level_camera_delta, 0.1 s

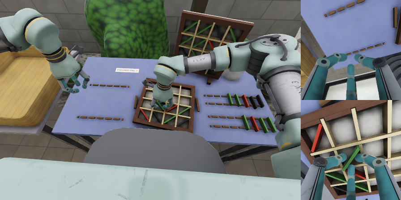R 53 558 330, -2 100 -2, 85 2 53, 23, tips 0 -20 146, 16 10 146, -17 10 146. L -298 424 340, 0 100 0, 99 0 14, 21, tips 0 18 147, 17 -9 147, -16 -9 147. Base. Camera 600, 0 84 54, 100 0 0

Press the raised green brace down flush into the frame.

R500489501500500500501t500499500i500500500m499500500 L500500500500500500499i500500500m500500500 B500500500
